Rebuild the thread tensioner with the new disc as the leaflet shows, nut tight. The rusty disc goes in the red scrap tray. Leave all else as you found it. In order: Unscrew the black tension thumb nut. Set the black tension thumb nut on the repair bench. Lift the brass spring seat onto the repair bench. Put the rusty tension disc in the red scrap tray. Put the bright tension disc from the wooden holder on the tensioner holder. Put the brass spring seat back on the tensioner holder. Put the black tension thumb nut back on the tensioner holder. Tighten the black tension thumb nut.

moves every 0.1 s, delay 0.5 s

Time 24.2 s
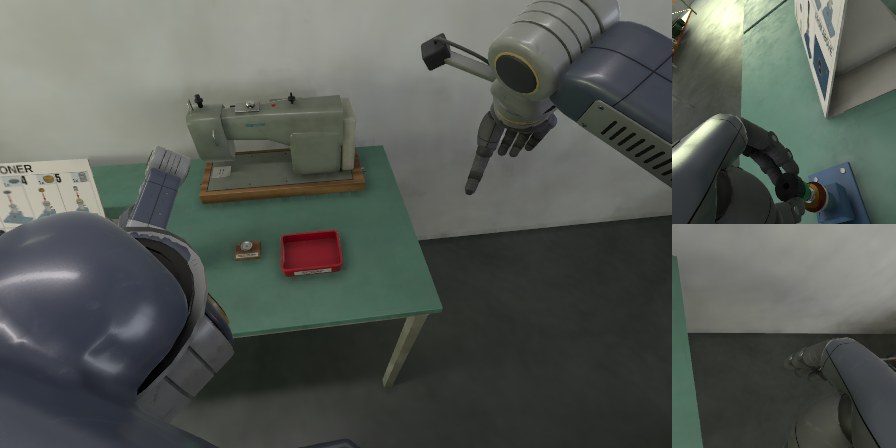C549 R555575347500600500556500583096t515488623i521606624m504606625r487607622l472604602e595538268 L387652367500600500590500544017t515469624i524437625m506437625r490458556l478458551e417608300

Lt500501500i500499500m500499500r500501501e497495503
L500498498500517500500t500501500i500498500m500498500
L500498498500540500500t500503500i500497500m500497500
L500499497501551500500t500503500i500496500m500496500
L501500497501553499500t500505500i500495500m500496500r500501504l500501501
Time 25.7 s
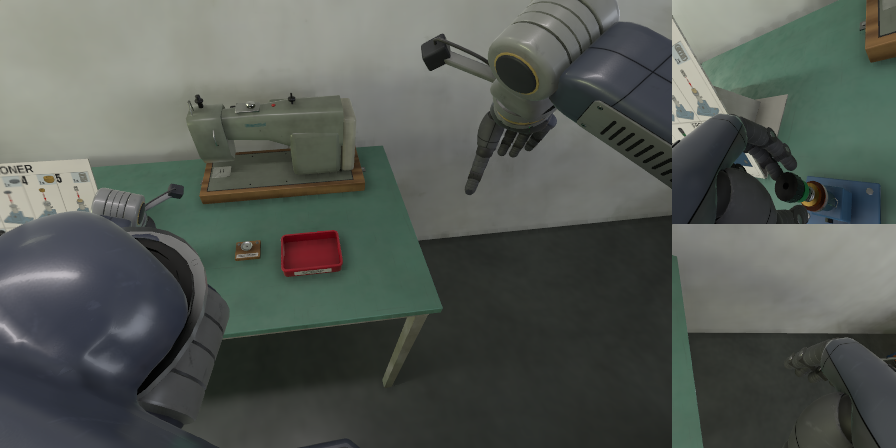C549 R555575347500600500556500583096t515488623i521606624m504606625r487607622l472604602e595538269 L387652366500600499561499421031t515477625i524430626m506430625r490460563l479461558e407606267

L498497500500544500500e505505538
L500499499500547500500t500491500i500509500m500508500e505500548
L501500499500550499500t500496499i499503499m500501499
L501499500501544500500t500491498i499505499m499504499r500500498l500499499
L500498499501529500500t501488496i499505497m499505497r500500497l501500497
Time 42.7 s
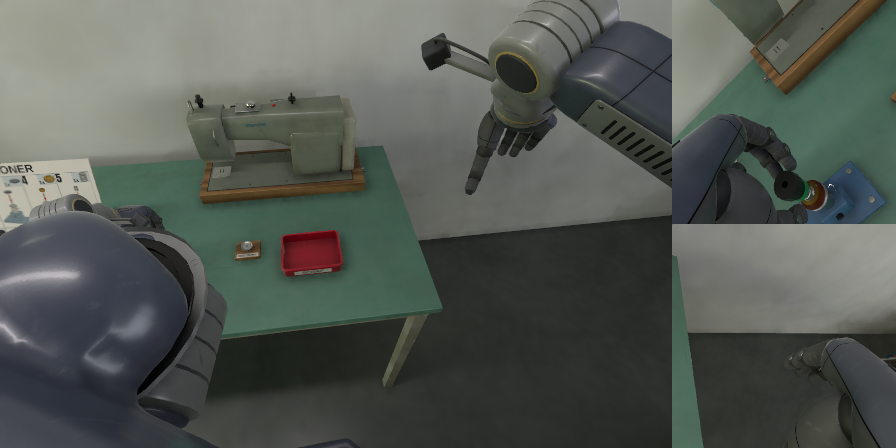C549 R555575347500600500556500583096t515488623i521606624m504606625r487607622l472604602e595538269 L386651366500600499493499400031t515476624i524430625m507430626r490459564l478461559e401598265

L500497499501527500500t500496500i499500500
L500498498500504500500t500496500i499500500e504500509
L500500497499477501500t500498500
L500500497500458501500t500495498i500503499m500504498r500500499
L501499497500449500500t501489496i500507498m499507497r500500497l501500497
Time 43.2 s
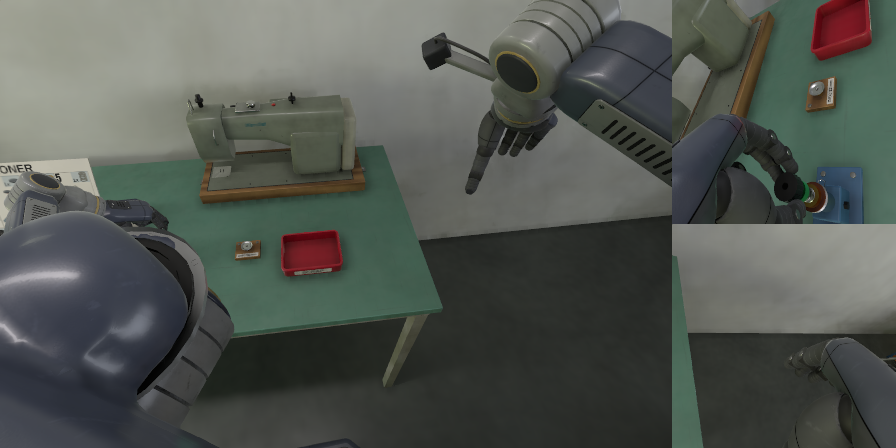C549 R555575347500600500556500583096t515488623i521606624m504606625r487607622l472604602e595538269 L386651367500600500419500442024t515472624i524434625m507433626r490460566l478461559e401594286

L502498498500447500500t502484495i499509498m499509497e516531457
L501498499501449500500t502486496r500500497
L501498499501451500500m500509497r500500497l501499498e520524478
L501498499501452501500l501499498
L501497499501452501500r500500497l500500498e520519499
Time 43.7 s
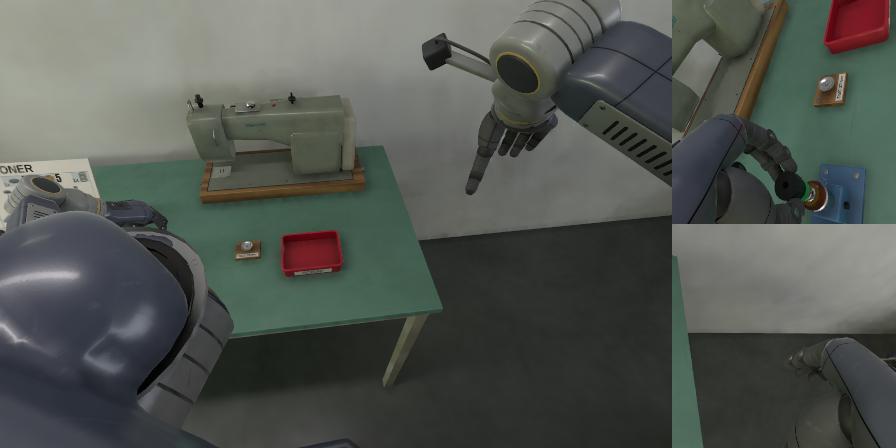C549 R555575347500600500556500583096t515488623i521606624m504606625r487607622l472604602e595538268 L386651366499600499438499421020t515469624i524434625m507434625r490460566l478461559e402597283

L500497499500451500500r500500497l500500498
L500498500500449500500
L500498500500448501500r500499498l500499498e513509530
L500499499500446501500
L500499499499445500500
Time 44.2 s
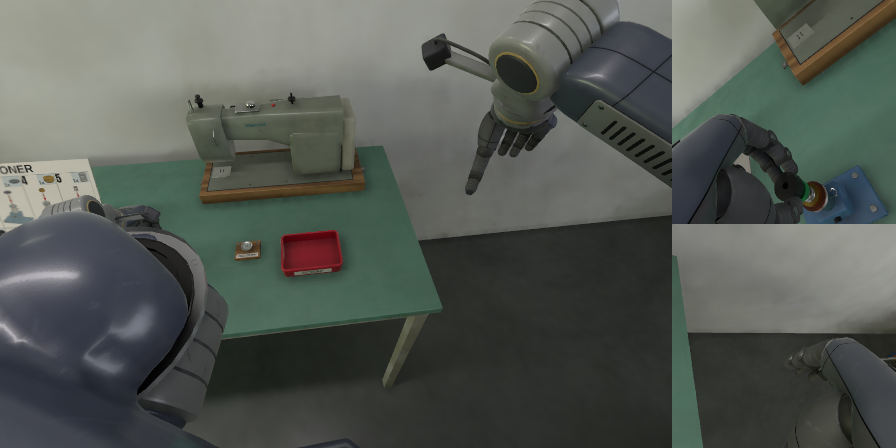C549 R555575347500600500556500583096t515488623i521606624m504606625r487607622l472604602e595538269 L387651366500600500527500404018t514468624i524435625m506435625r490460561l479460555e411611267

L500499499499445500500r499499498l500499499
L500499499499445500500e494477552
L500499499499445500500e491467552
L500497498499455500500i499507498r500498499l500500499e494469543
L500495498499477500500
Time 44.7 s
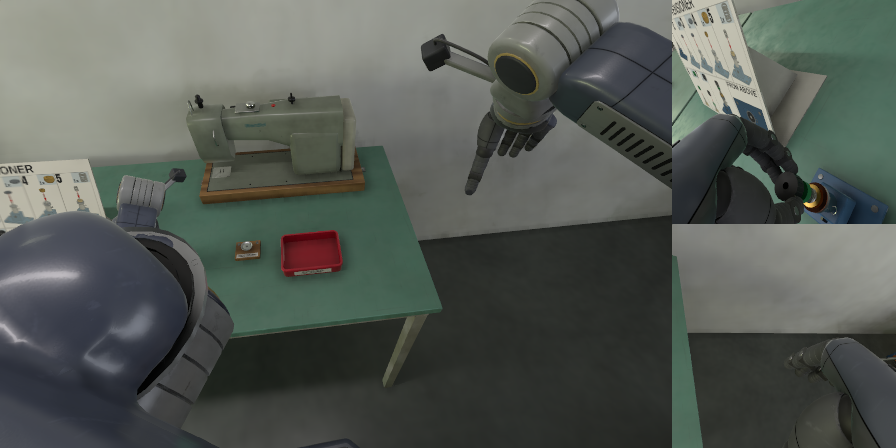C549 R555575347500600500556500583096t515488623i521606624m504606625r487607622l472604602e594539269 L386651367501600501595500469018t515469624i524435625m506436625r490459558l479459552e419618278

L500496498499493500500e497490509
L500497498
hold
hold
hold
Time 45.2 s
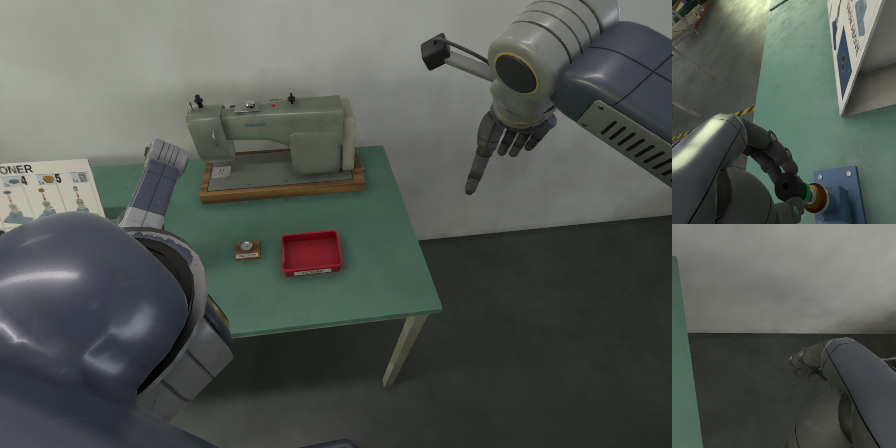C549 R555575347500600500556500583096t515488623i521606624m504606625r487607622l472604602e595538268 L386651367500600501583500556018t515469624i523436625m506436625r490458556l478458551e416606302

hold
L501491497500501500500
L502484494500503500500
L507486485500509500500
L512492475500515500500
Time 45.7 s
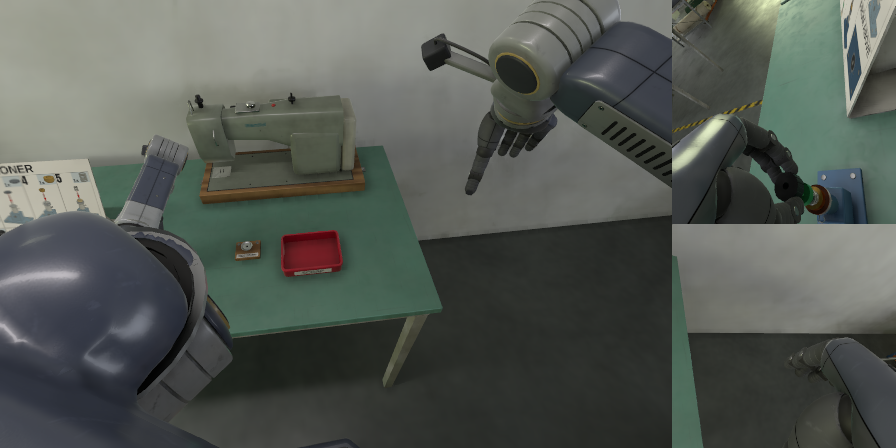C549 R555575347500600500556500583096t515488623i521606624m504606625r487607622l472604602e595538269 L386650367500600500582500558018t515469624i524436625m506436625r490457556l478458551e415604304

L516497467500518500500
L517502465500518500500
L516512468500518500500
L514522473500518499500
L509530483499518499500
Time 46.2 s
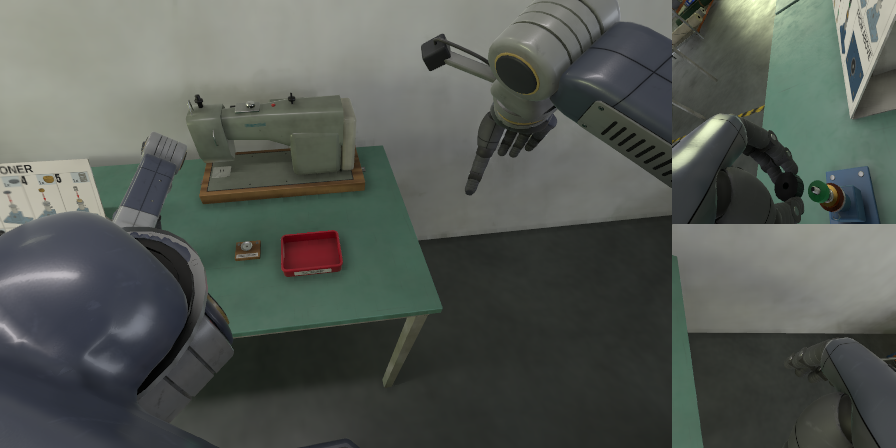C549 R555575347500600500556500583096t515488623i521606624m504606625r487607622l472604602e595538268 L389645363500600500587500549018t515469624i524436625m506436625r490457556l478458551e414604300

L504536492499518500500
L502539497500518500500
L501539498501518500500
L500538499501518500500
L500535499500518500500
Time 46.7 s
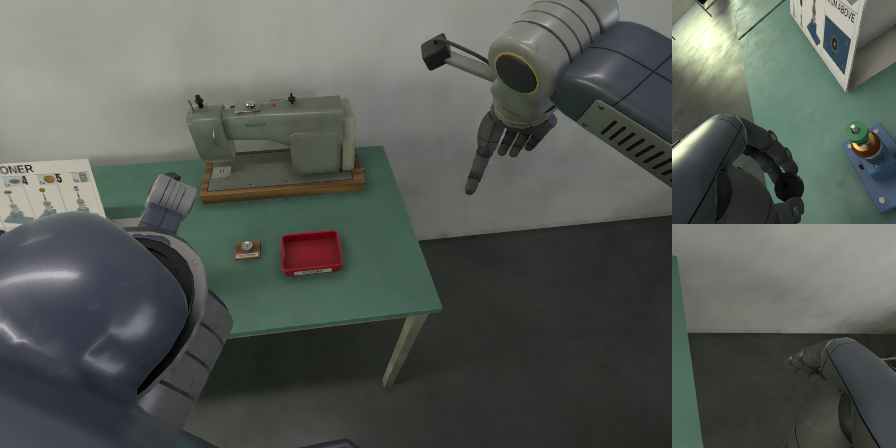C549 R555575347500600500556500583096t515488623i521606624m504606625r487607622l472604602e595538269 L397652347500600500599500517018t515469624i524436625m506436625r490457556l478458551e415615277

L500528498500518500500
L500520498501517500500t500486496i499508498m500506498
L500513499501511500500
L500508499t500489497i499506498m500505498
L500504499500501500500t501496499i499502499m500502499
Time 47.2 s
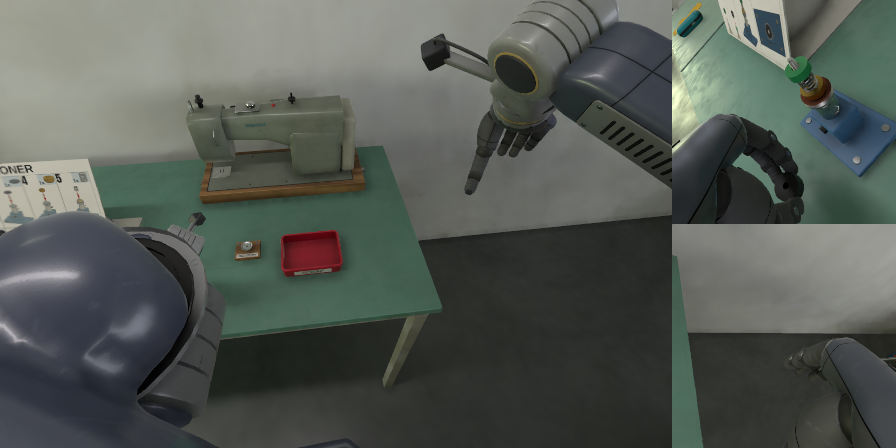C549 R555575347500600500556500583096t515488623i521606624m504606625r487607622l472604602e595538269 L397673347500600500598500482018t515469624i524436625m506436625r490457556l478458551e421619263

Lt501501500i500499500m500499500
Lt501502500i500497500m500498500
Lt501503500i500496500m500497500
Lt501504500i500495500m500496500
L500499498t501506500m500496500r500502504l500501504
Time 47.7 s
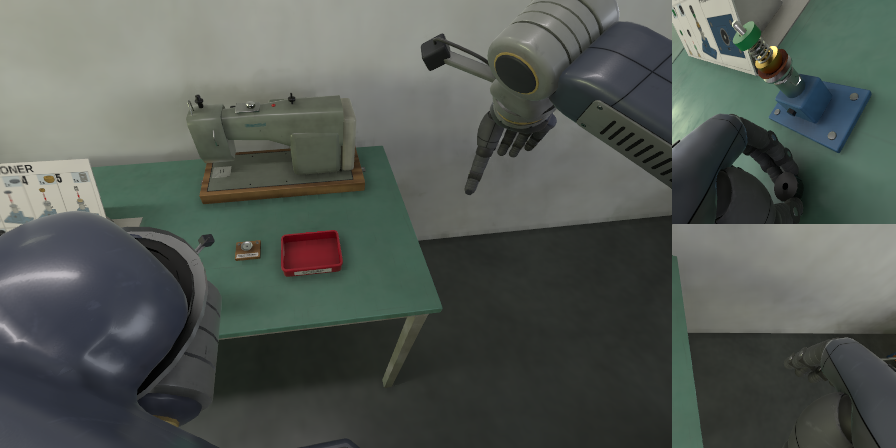C549 R555575347500600500556500583096t515488623i521606624m504606625r487607622l472604602e595538269 L398682347500600500593500462018t514469624i524436625m506435625r490457556l478458551e421618258

Lt500506500i500497500m500497500r500501504l500501503
Lr500502507l501502506
Lr500500504l500500503
Lr500500504l500499503
Lr500500502l500500502
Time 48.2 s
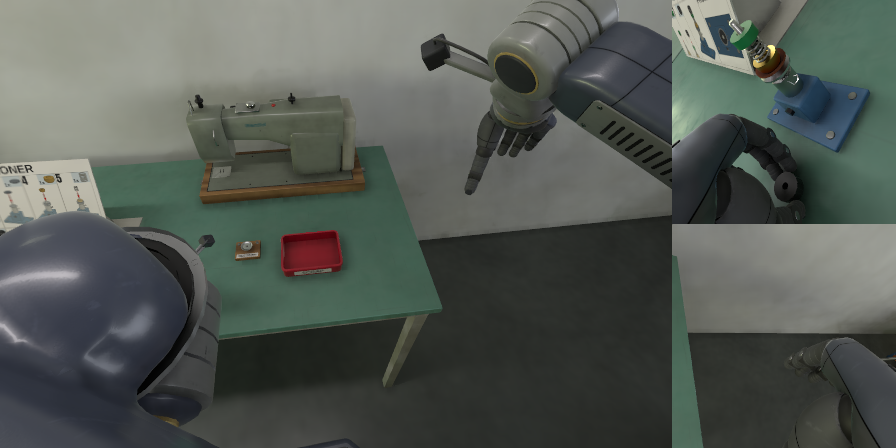C549 R555575347500600500556500583096t515488623i521606624m504606625r487607622l472604602e595538269 L398683347500600500592500462027t515473624i524431625m506431625r490457556l478458551e421618258

Lr500500502
hold
Lr500501501l501500501
L500497499t500501500i500499500m500499500r500501501l501500501
L500487499
L500474499500501500500m500499500r500500501l500501501e492494498
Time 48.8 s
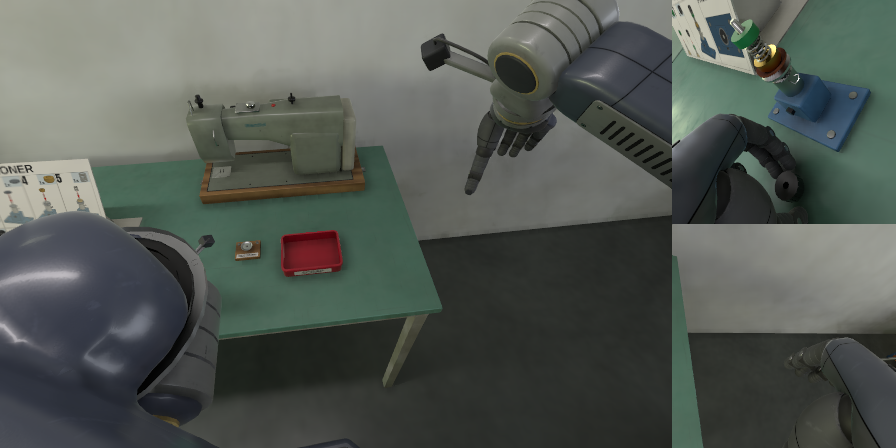C549 R555575347500600500556500583096t515488623i521606624m504606625r487607622l472604602e595538269 L398683346500600500593500462034t515478624i524429625m506429625r490459564l478460558e421618258

L500462499500505500500e486488495
L500453499501509500500e483484492
L500450498501511500500e482482491
L499451500500513501500e481480495
L494455510500514501500e478478505
L489463523500514500500e479480515
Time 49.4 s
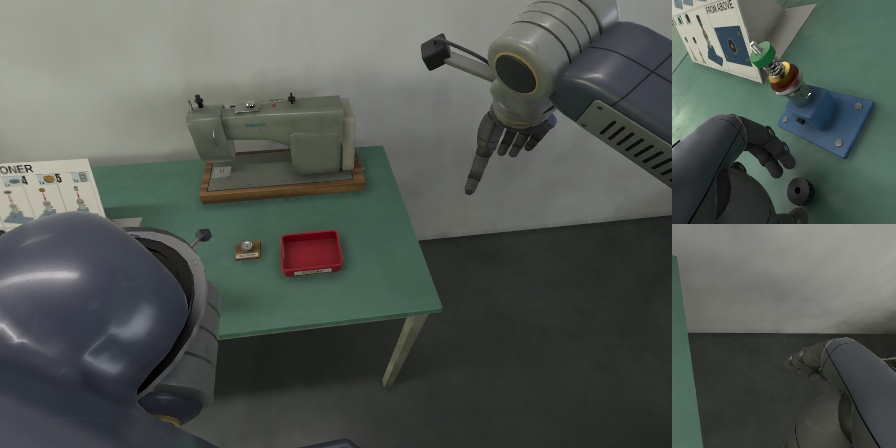C549 R555575347500600500556500583096t515488623i521606624m504606625r487607622l472604602e595538269 L398675346500600500592500461036t515479624i524428625m506428625r490460566l479461559e419617257

L483478534501514500500e487491525
L479493538501513500500e491494527
L482506532501513500500e496498522
L487516522501513501500e505507513
L493525510501513501500e509511503
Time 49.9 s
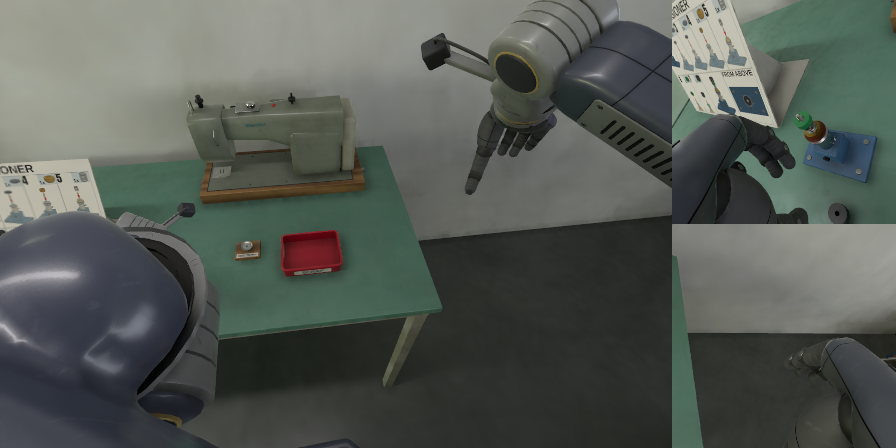C549 R555575347500600500556500583096t515488623i521606624m504606625r487607622l472604602e594538269 L395649350499600501580502441036t515479624i524428625m506428625r490460566l478461560e409607254

L498529501502513501500i500499500
L500528497501509501500t501496500i500502500m500502500r500500499l501500499
L500524497501504500500t500499500i500501500m500501500r500501500l501500500
L501514499t501495499i500502500m500503499r500500499l500500499
Lt500501500i500500501m500499500r500500501l500500501
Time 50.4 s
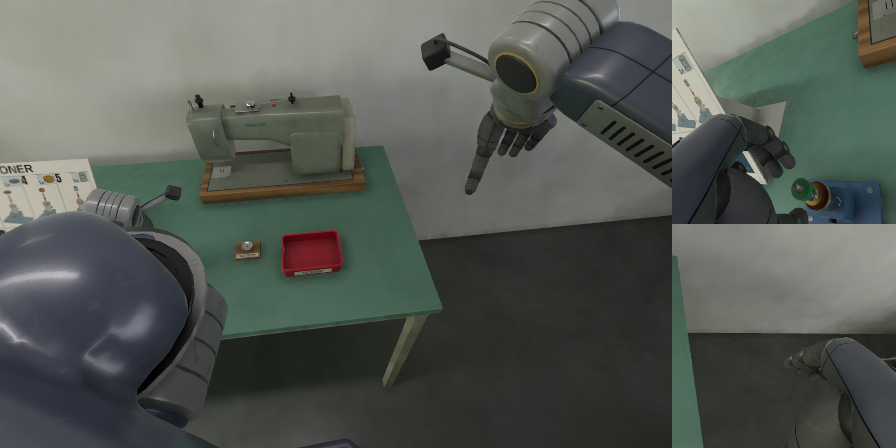C549 R555575347500600500556500583096t515488623i521606624m504606625r487607622l472604602e595538268 L387651366499600501563502422036t515479624i524428625m506428625r490460566l478461560e405604265

Lm500499500
L500499498t500499501i500503500m500503501
Lt500490500i500512499m500511500
Lt500489500i500512499m500512500r500500499l500500499
Lt500499500i500501500m500501500
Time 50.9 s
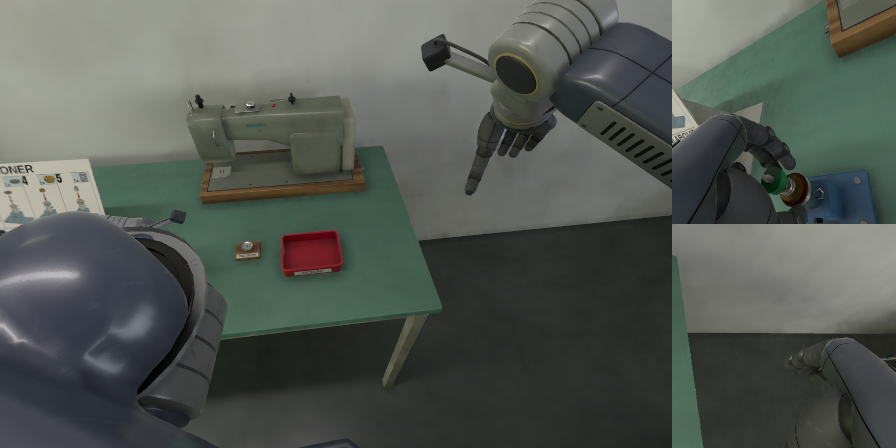C549 R555575347500600500556500583096t515488623i521606624m504606625r487607622l472604602e595539269 L387663367499600503553503415031t515476624i524429625m506430625r490460566l479461559e408608264

Lt501497499i499500499m500500498r500500498l500500498
Lt501495498m500501498r500500497l501499498
Lt501493498i499505499m500505498l501499498
Lt500493499m500506499r500500497l500499498
Lt500493499i500506499l500500498
Lt500492498m500507498r500500497l500500498
